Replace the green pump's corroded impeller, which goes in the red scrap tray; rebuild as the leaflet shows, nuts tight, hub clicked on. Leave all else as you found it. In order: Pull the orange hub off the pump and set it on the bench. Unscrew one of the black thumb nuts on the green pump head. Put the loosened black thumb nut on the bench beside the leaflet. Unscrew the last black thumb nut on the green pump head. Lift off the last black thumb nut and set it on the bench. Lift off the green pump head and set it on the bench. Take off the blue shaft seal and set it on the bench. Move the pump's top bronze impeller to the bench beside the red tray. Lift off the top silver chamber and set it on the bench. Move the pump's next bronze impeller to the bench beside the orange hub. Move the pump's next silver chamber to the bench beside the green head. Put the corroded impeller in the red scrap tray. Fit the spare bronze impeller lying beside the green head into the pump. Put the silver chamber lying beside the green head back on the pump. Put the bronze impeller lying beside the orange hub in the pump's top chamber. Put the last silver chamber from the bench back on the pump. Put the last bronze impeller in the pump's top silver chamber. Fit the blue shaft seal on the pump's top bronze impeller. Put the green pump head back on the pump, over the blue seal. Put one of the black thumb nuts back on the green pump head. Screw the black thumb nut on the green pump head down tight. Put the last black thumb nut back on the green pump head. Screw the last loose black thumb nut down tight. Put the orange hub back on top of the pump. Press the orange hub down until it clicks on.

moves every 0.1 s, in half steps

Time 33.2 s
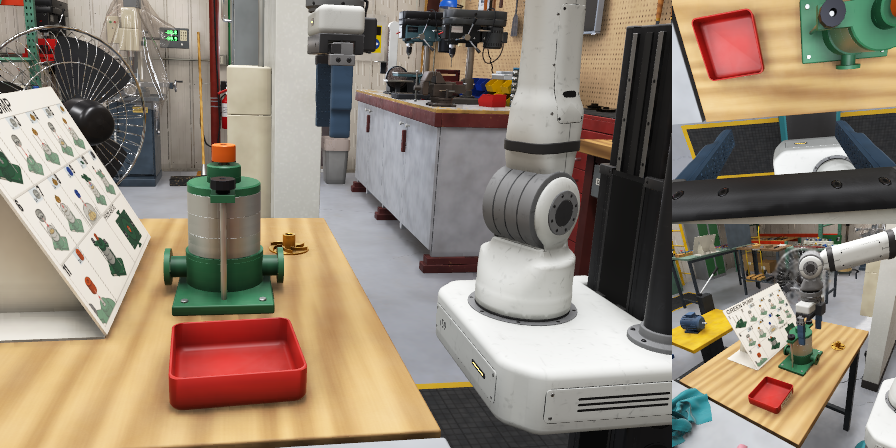C514 R499523430500600500484501599110e581453484

R504500500500500500460
R497500506500500500460
R484500518500500500460
R466500534500500500460
R449498550500500500460
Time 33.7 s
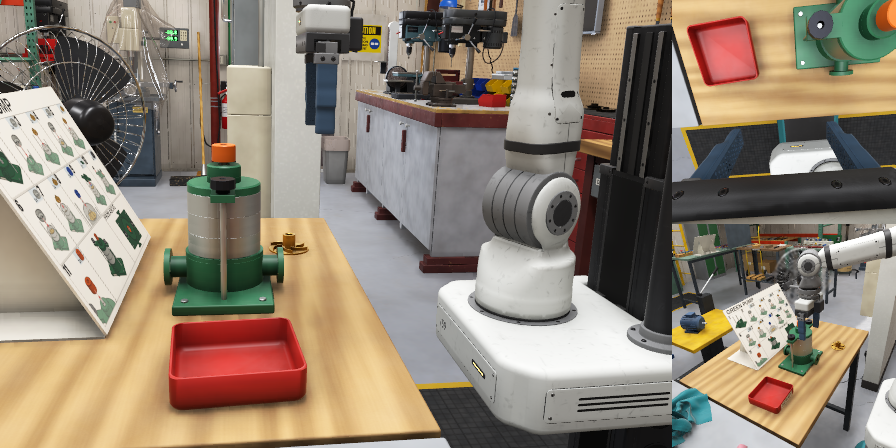C514 R494522434501600499484501599086e580453483

R437496564500500502460
R430496571502500502465
R428498571
R428498571
R430496571
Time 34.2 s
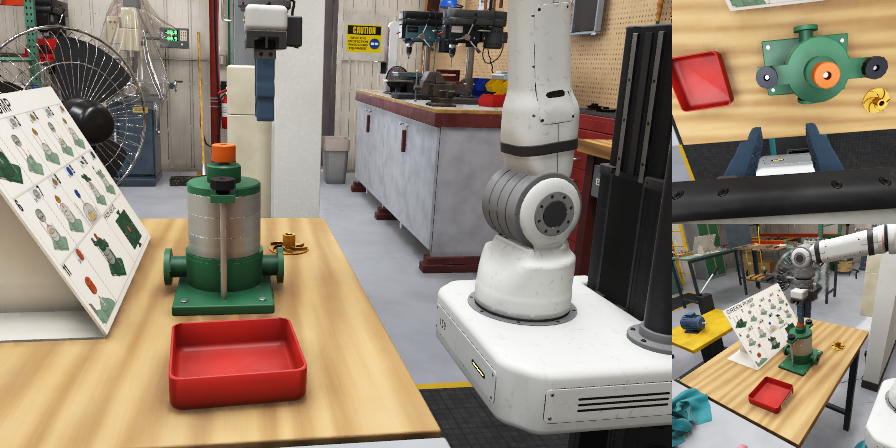C514 R476521451500600500484500599046e572453480

R433496568
R442498557
R458500541
R479498525
R493498511
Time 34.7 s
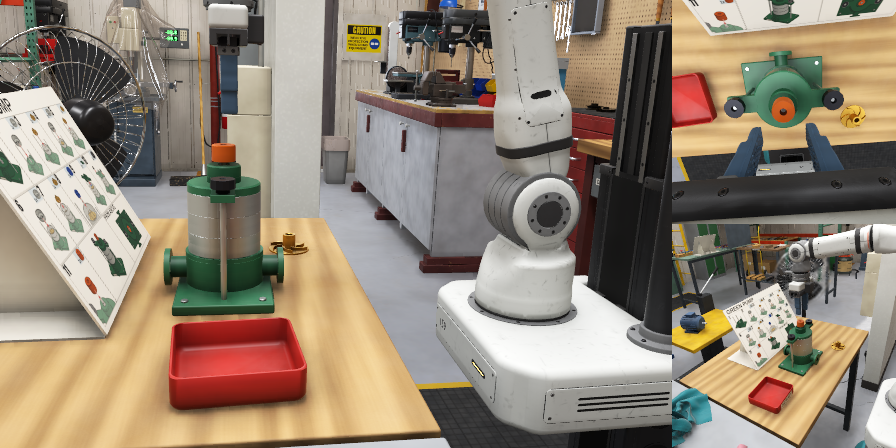C514 R465521462500600500484500599046e562454480

R500500502
hold
hold
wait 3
R506500501
hold
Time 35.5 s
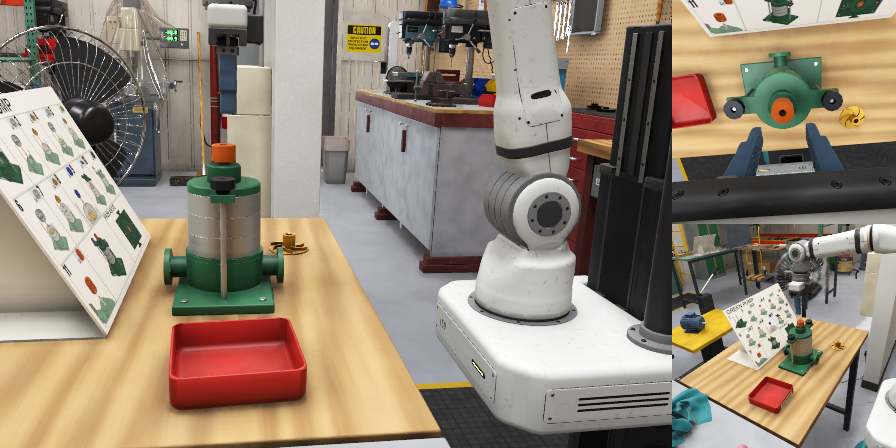C514 R464521462500600500484500599046e562454480

hold
hold
R502502500
R496508496
R489516495
R489532495
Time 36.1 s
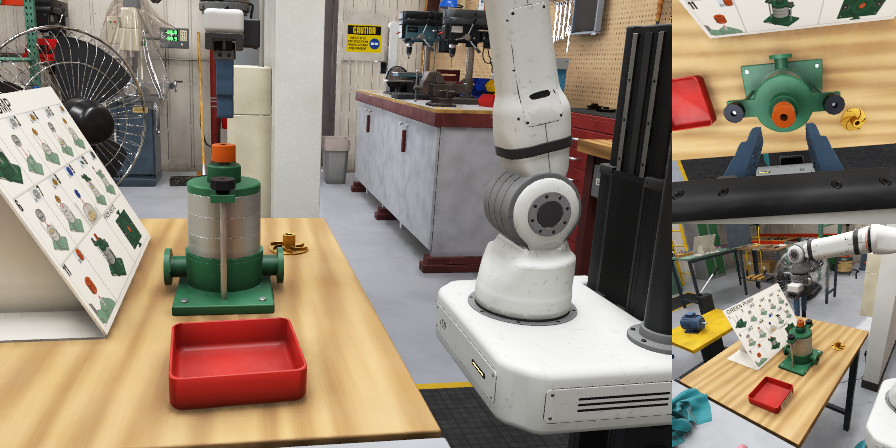C514 R463523462500600500484500599046e561455479

R498544498
R504552500
R504554502
R504546502
R502534502
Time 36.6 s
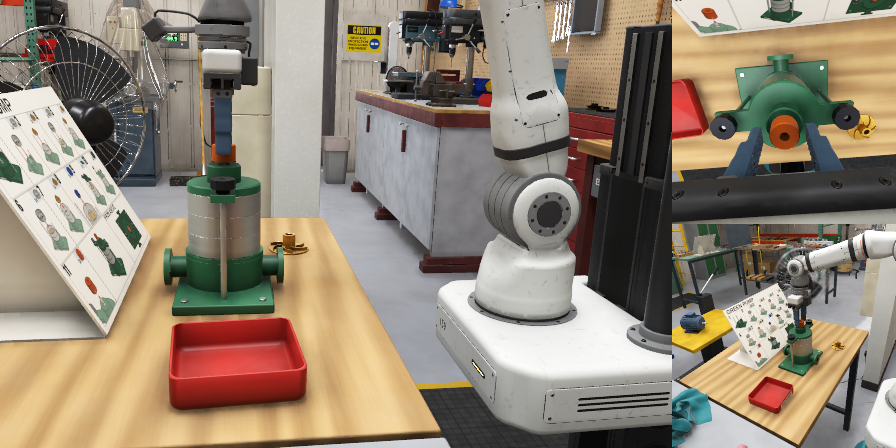C514 R463534462500600500484500599046e559455479

R504518500
hold
hold
R502498502500500500460
R502500502500500500460
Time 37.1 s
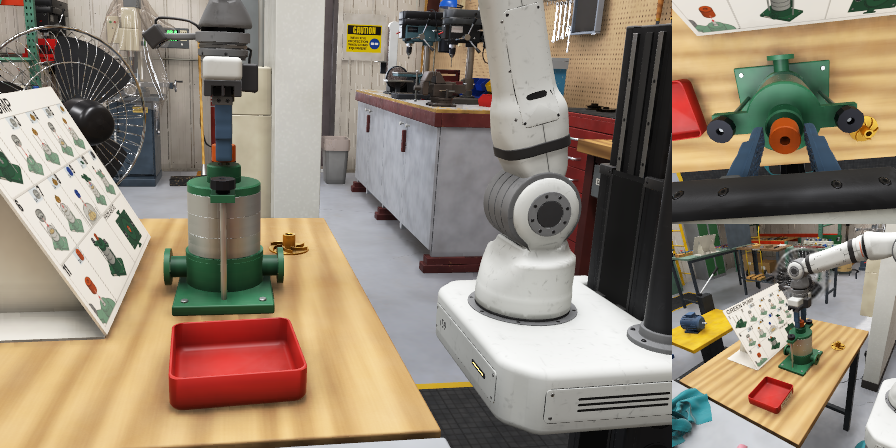C514 R463536462500600500484500599043e558455479

R502500500500500500460
R502500500498500500466
hold
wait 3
R504492500
R504482500
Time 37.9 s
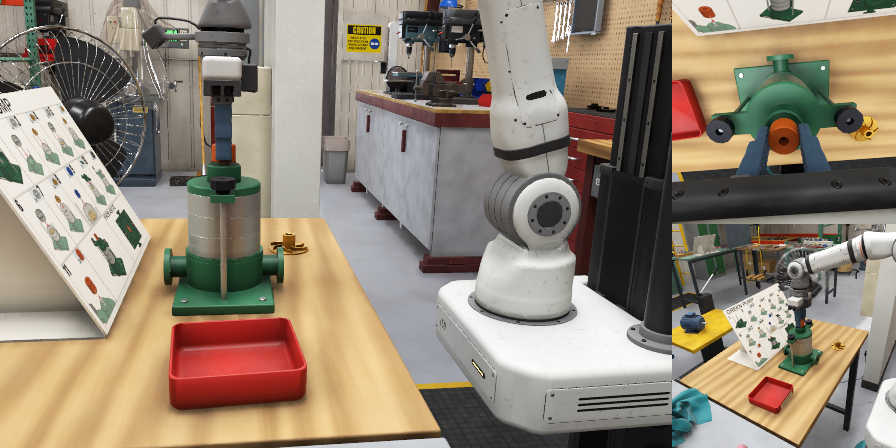C514 R463536462500600500484500599031e558455479

R502468500
R504452500
R506446503
R511444507
R528458515
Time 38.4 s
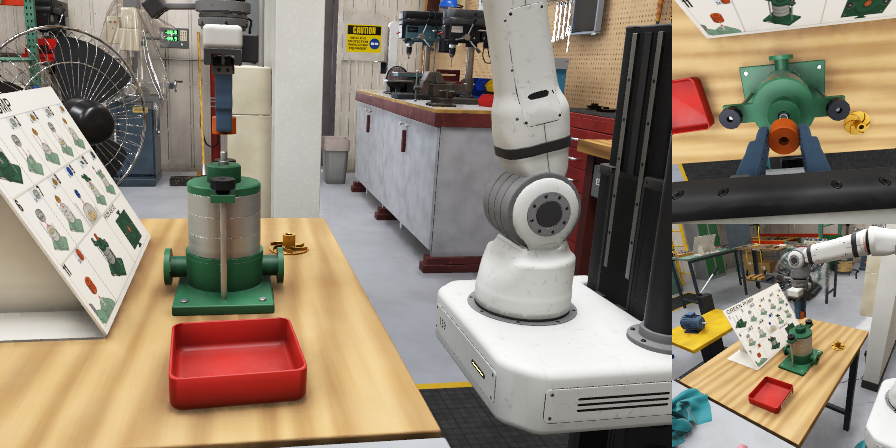C514 R463527462500600499484501599031e561455479

R545488525
R563526539
R576554548
R578576547
R571586542
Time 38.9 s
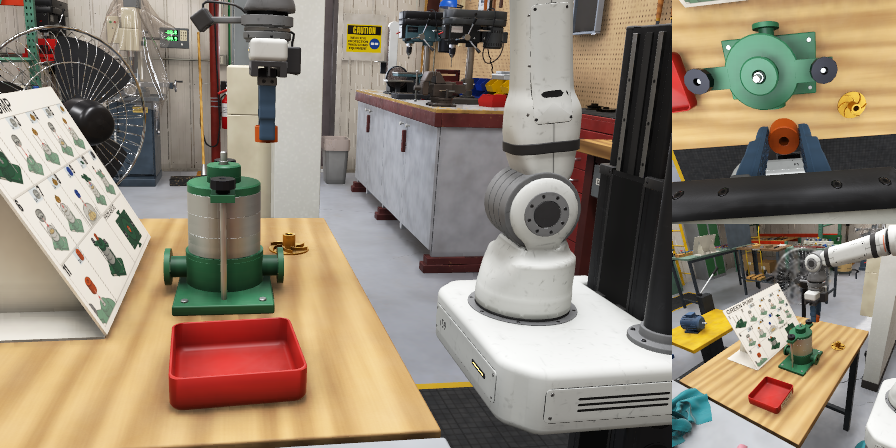C514 R478532471500600499484501599031e575453482

R558596535502500500500
R548602529
R535608520
R524610513
R513610509
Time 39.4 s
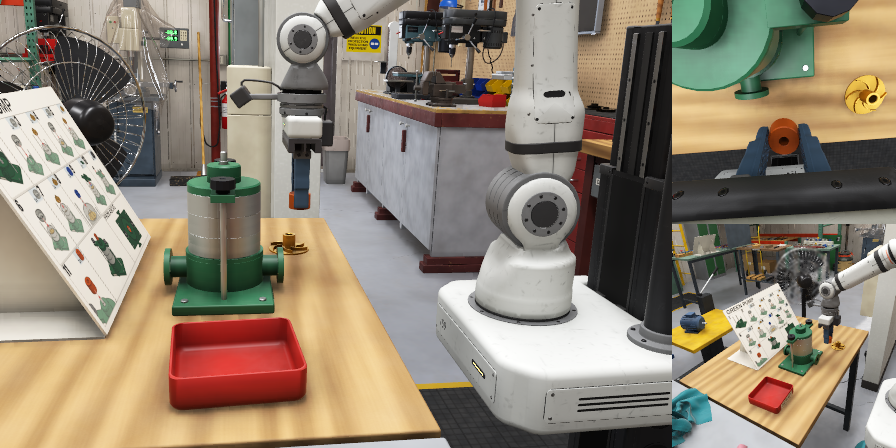C514 R488558478500600500484500599031e575453482

R506608503
R502600502
R502588500
R502560500
R504536500
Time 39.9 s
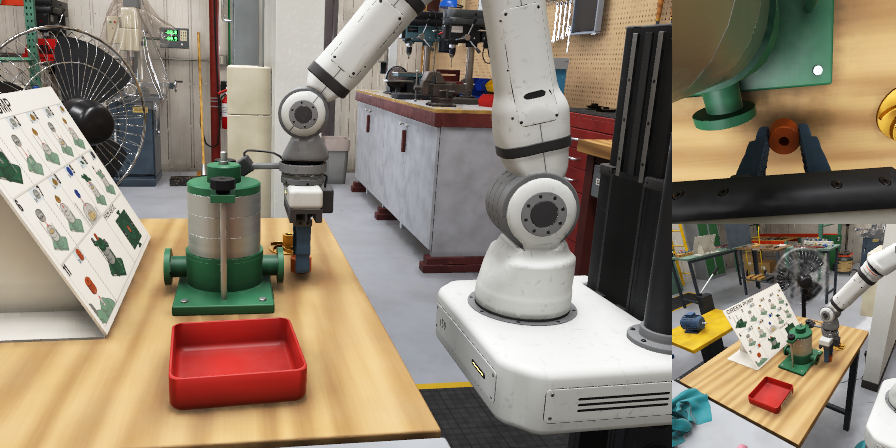C514 R489581478500600500484500599031e559455482

R502514500
hold
hold
R504506502500500500515
hold
hold
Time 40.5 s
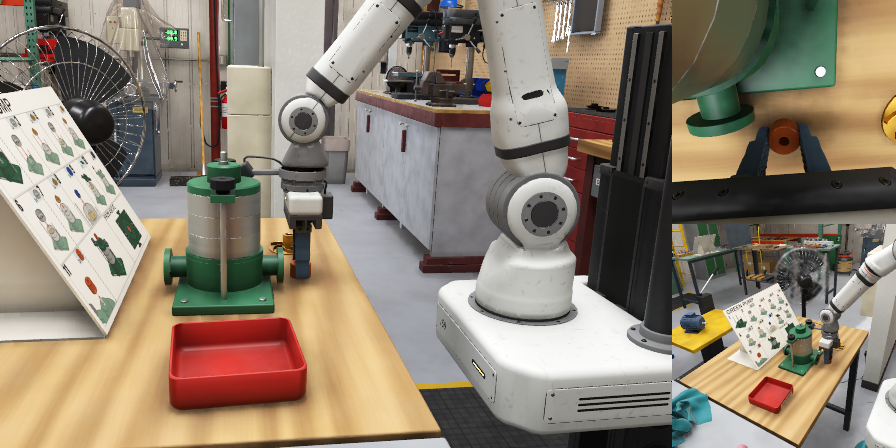C514 R489582478500600500484500599032e558455482

hold
hold
R502498500
R502486500
R502466500
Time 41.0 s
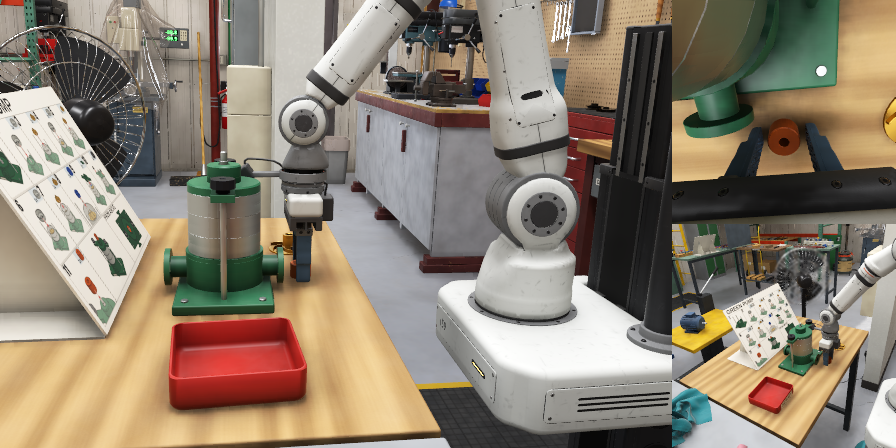C514 R489582478500600500484500599046e558455482

R502438500
R502416500
R500400496500504500500
R497394492500506500500
R490394485500512500500
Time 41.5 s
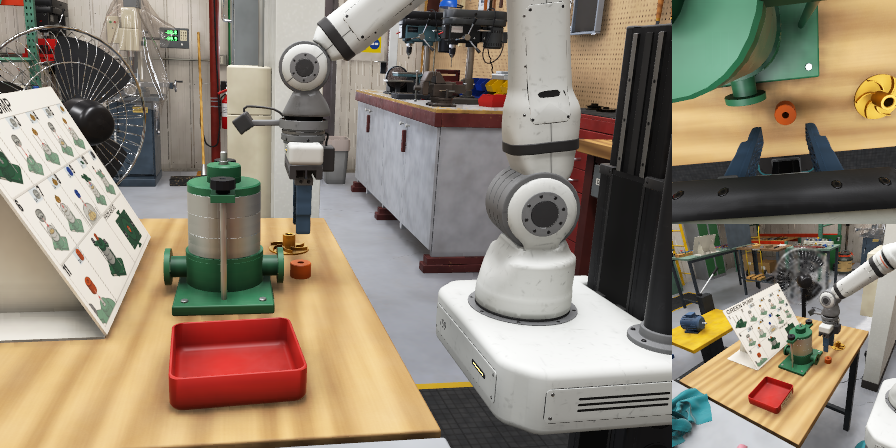C514 R488562477500600500486500599046e573453482

R485396476500516500500
R477404462500524500500
R470418449500532500500
R463438442500538500500
R463458438498538500500
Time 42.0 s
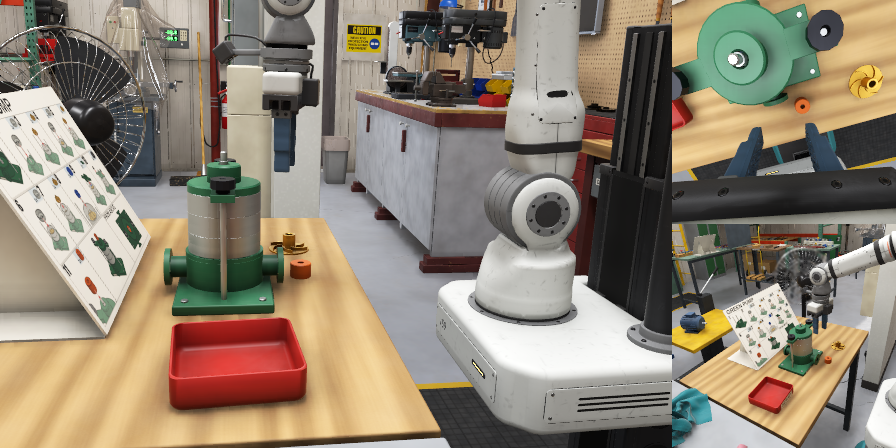C514 R483540469500600500505500600046e576453482

R463472438498538500500
R463480438498540500500
R461484438500540500500
R463486438500540500500
R465490440500538500500
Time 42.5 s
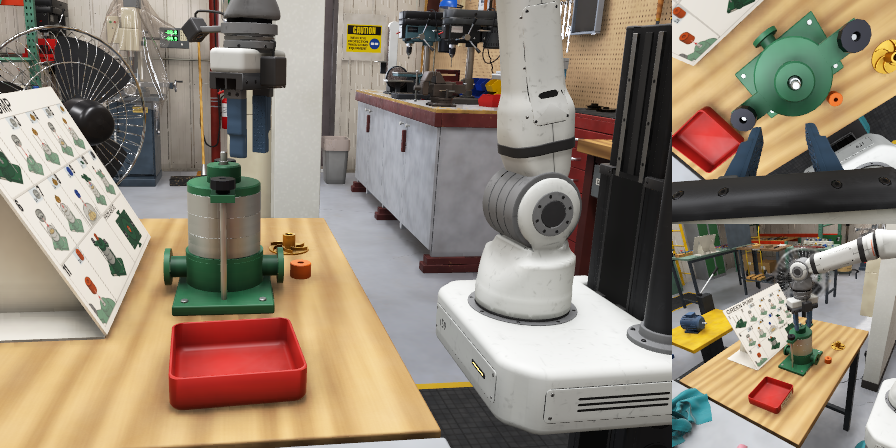C514 R473534453500600500538500592046e565454478

R467494445498536502500
R475514459498528502500
R485540476498516500500
R495556489500508500500
R500552496
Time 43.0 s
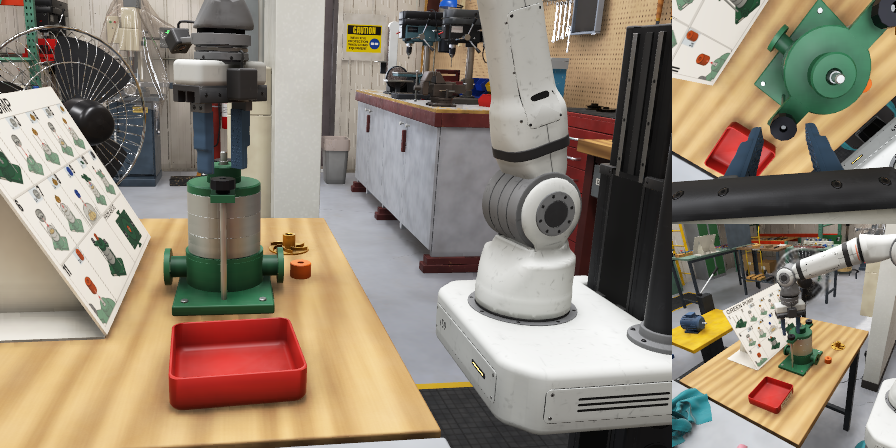C514 R466539442500600500559500581046e556456474

R504534500
R504516502
hold
hold
hold
R502500502500498500500
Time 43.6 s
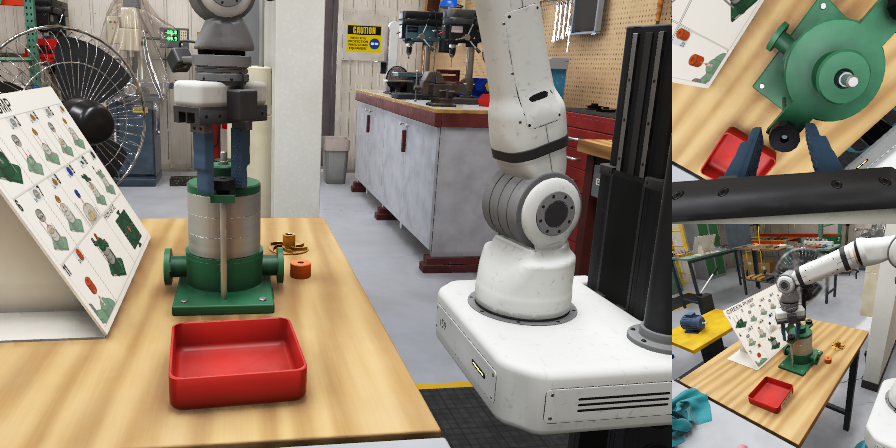C514 R466543442500600500559500580046e556456474

R504500502500496500460
R504500500500496500460
R504500500500498500460
R502500500500500500462
hold
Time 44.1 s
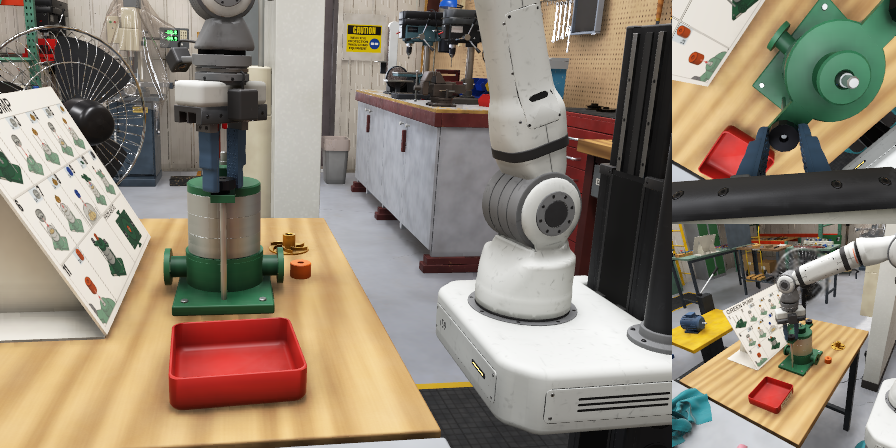C514 R466543442500600500558500582030e556456474

hold
R502500500500494500500
R502500500500458500500
R502500500500418500500
R502500500500392500500
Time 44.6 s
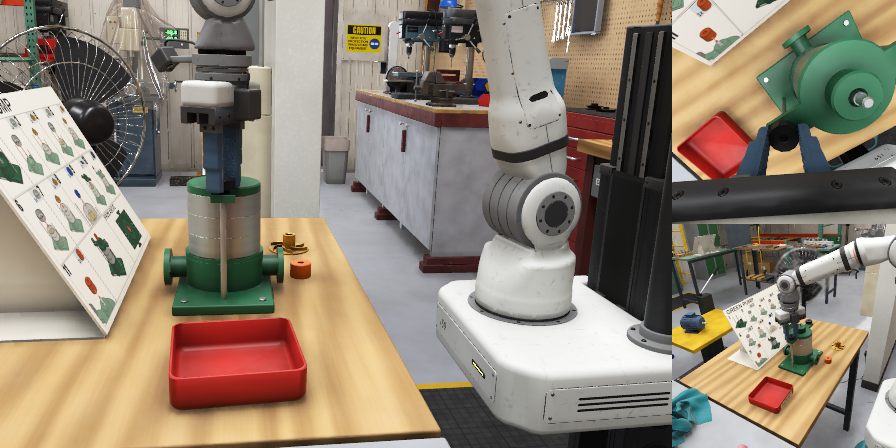C514 R466543442500600500534500594030e556456474

R502500500500388500500
R502500500500388500500
R502500500500388500500
R502500500500388500500
R502500500500388500500
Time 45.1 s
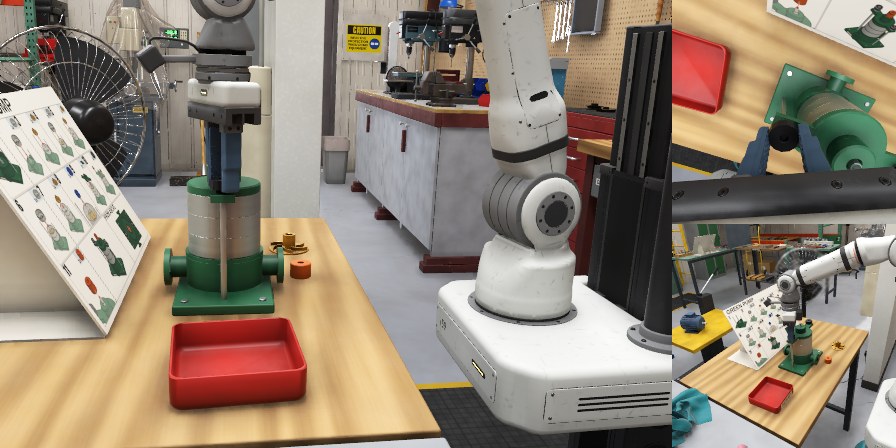C514 R466543443500600500435500576030e556456474

R502500498500388500500
R502500498500388500500
R502500498500388500500
R502500498502388500500
R504500498502388500500
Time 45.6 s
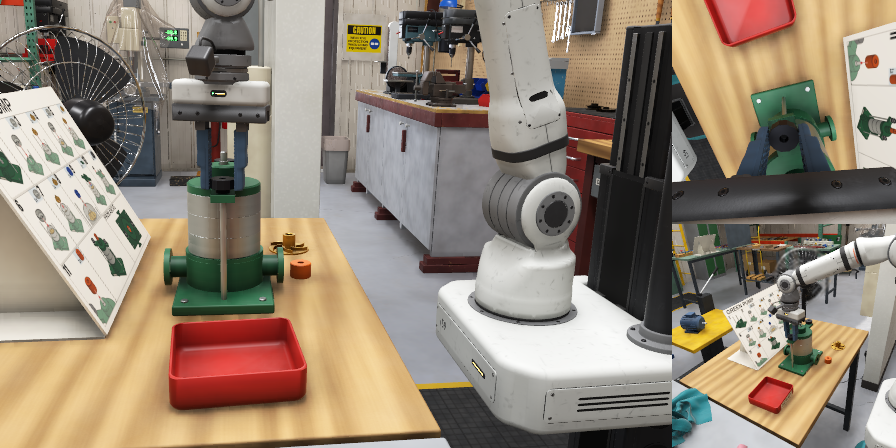C514 R466543443500600500401500490030e556456474

R504500498502388500500
R504500498500388500500
R504500498500388500500
R504500498500388500500
R504500500500388500500
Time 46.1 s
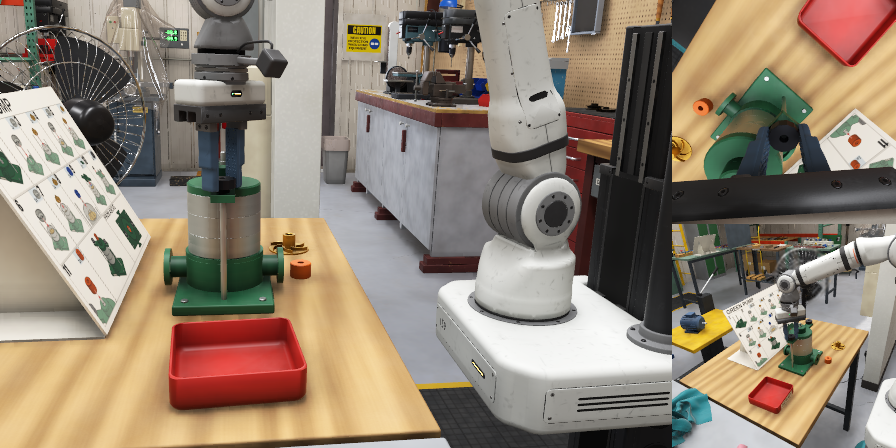C514 R466543443500600500452500412030e556456474

R504500500500388500500
R504500500502396500500
R504500500502432500500
R504500500502470500500
hold
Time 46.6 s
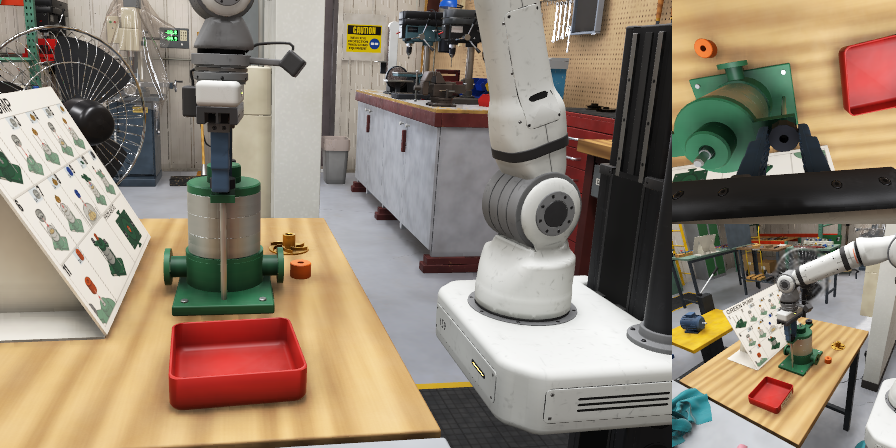C514 R466543442500600500509500400030e556456474

hold
R504500500502500500510
R504500500500500500508
hold
hold
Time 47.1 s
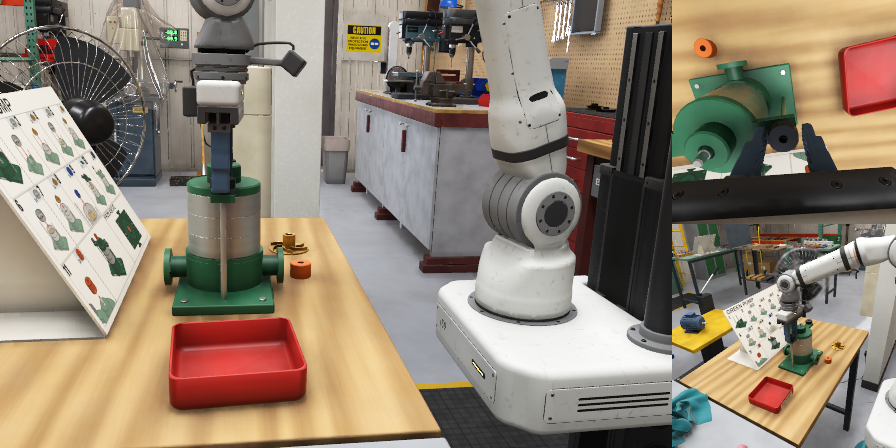C514 R466543442500600499510499400038e556456474

R504500502502508500500
R504500500502546500500
R504500500500588500500
R502502500500614500500
R502502502500620500500
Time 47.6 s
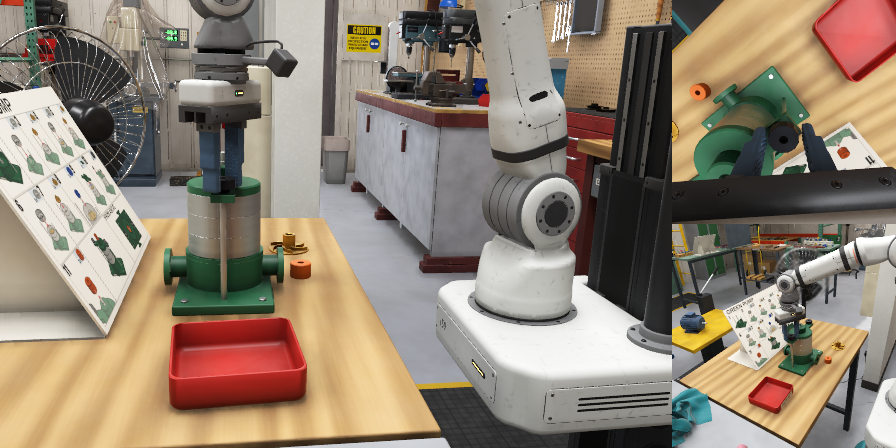C514 R466543442500600500461500408038e556456474

R502500502500620500500
R504500502500620502500
R504500500500620502500
R504500500500618500500
R502500500500618500500
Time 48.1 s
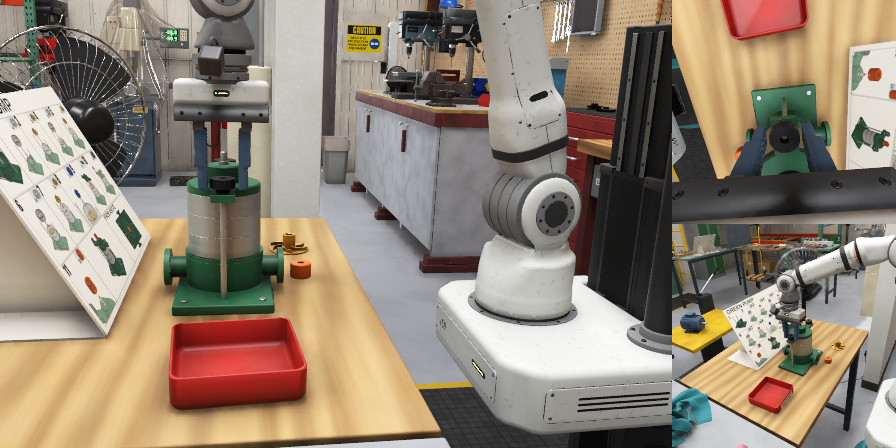C514 R466543442500600500400500496038e556456474

R502500502500620500500
R502500500500620500500
R502500500500620500500
R502502500500620502500
R504502500500620502500
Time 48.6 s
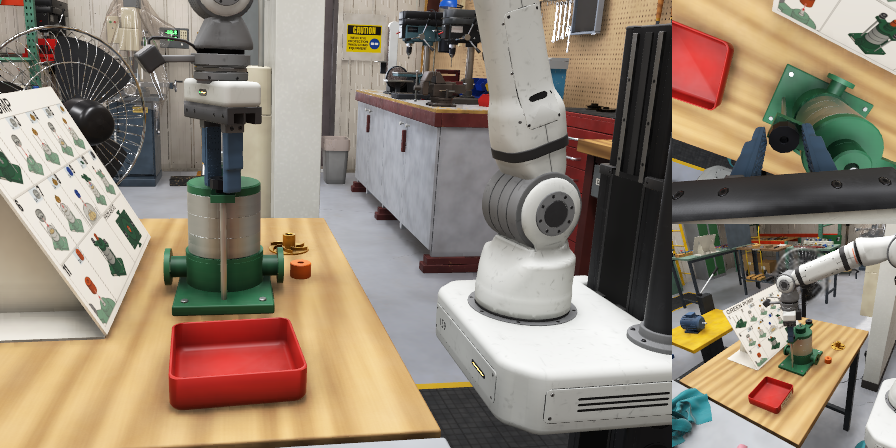C514 R466543442500600500446500584038e555456474

R504500500500618500500
R504500502498618500500
R502500502500620500500
R504500502500620500500
R502500500500620500500
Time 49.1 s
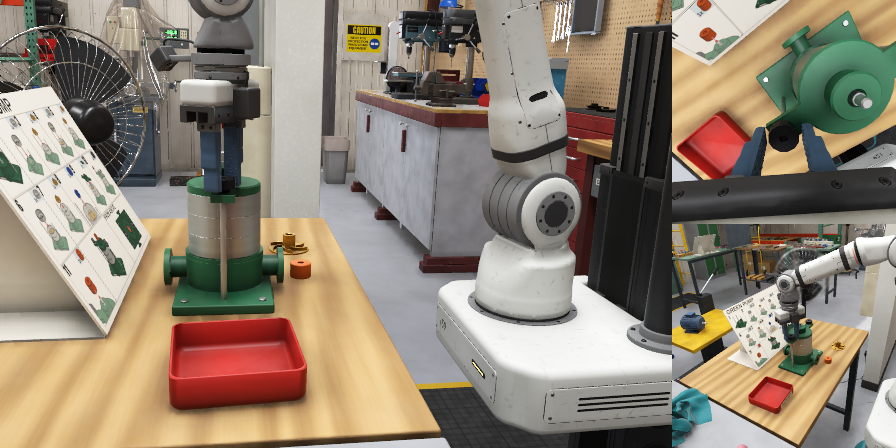C514 R466543443501600500543500590038e555456474

R502502500500618502500
R502500500500618502500
R504500500500620502500
R504500500500620500500
R504500500498620500500
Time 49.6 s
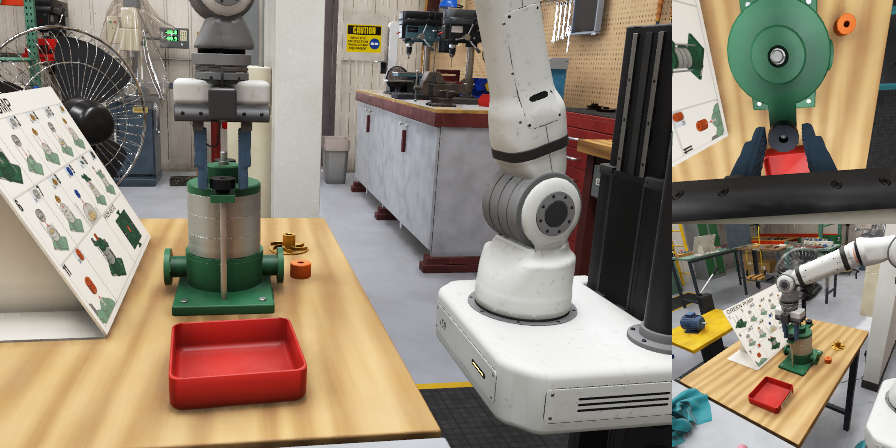C514 R466543442500600500598500519038e556456474

R502500500498620500500
R502500502500620502500
R504500500500618500500
R504502500500610500500
R502502500500574500500
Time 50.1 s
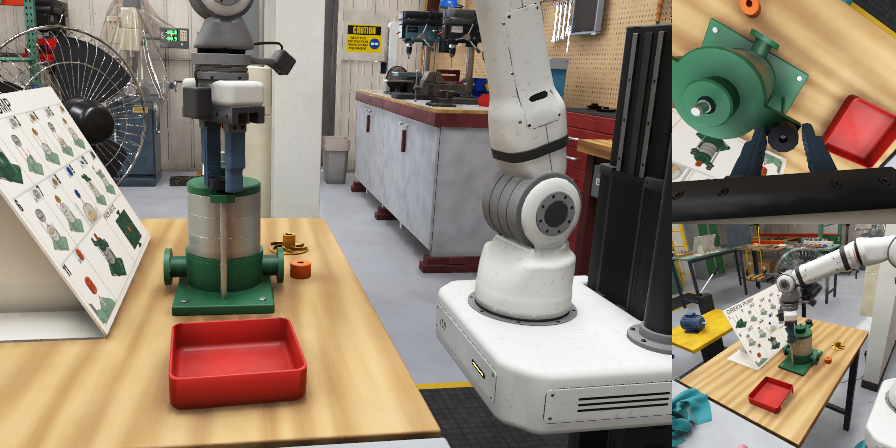C514 R466543442500600500563500422038e556456474

R502500502
hold
R504500502500500500462
hold
hold
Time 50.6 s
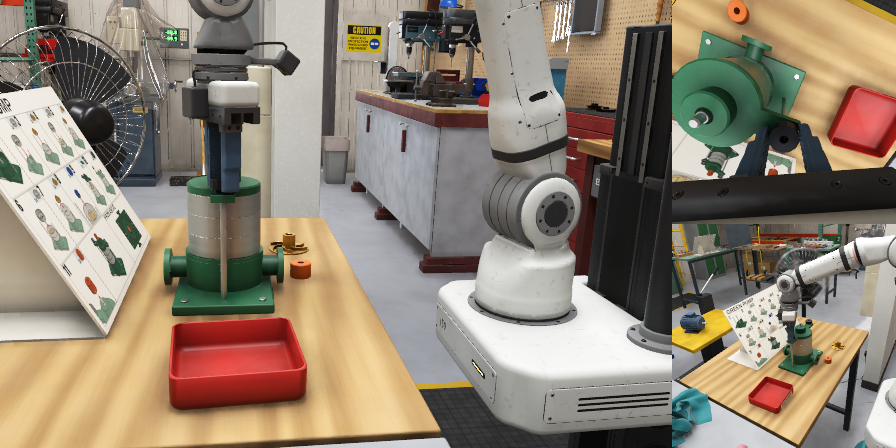C514 R466543443500600500558500418032e555456474

hold
R502500500500492502500
R502500500500454502500
R502500500500412500500
R502500500500386500500
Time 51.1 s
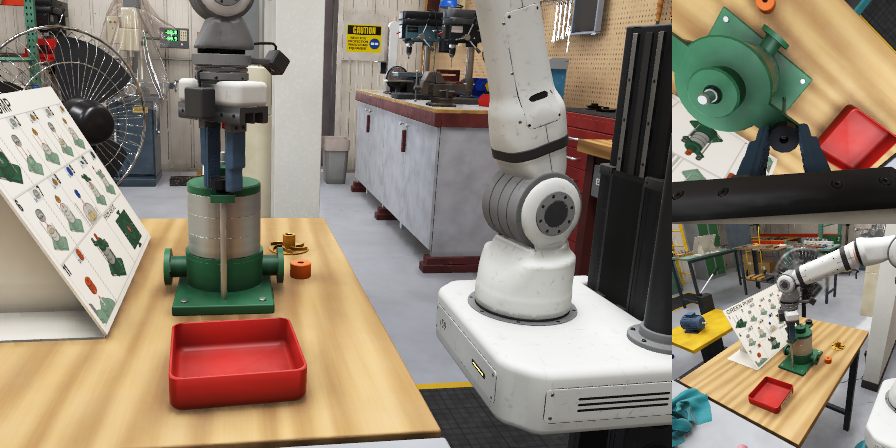C514 R466543443500600500584500447030e556456474

R502500500500382500500
R504500500500380500500
R504500500500380500500
R504500500500380500500
R504500500500382500500
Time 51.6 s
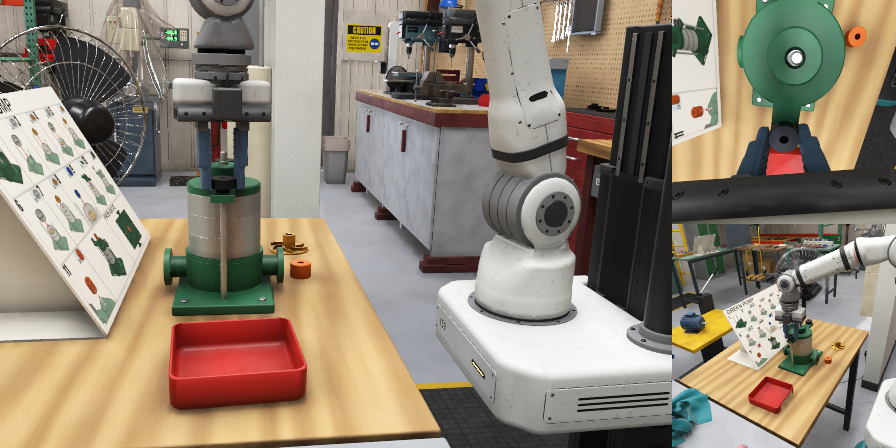C514 R466543443500600500589500545030e556456474

R504500500500382500500
R504500500500380500500
R504500500500380500500
R504500500500380500500
R504500500500380500500
